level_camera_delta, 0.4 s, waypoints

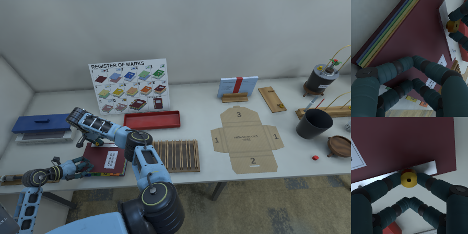R -417 838 468, 3 100 7, -95 0 33, 15, tips 18 -16 130, 19 15 130, -19 5 126, -19 -5 126. L -447 854 340, 48 72 50, 51 -69 51, 0, tips 19 9 131, 19 -2 127, -19 -2 127, -19 10 131. Base. Camera 909, -3 81 58, 100 3 0

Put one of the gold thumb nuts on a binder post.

R512502486500628499485t500523489i500465477m500478485r500522485 L501507501499500500500t500497499i500496502m500497502r500494498 B500501500
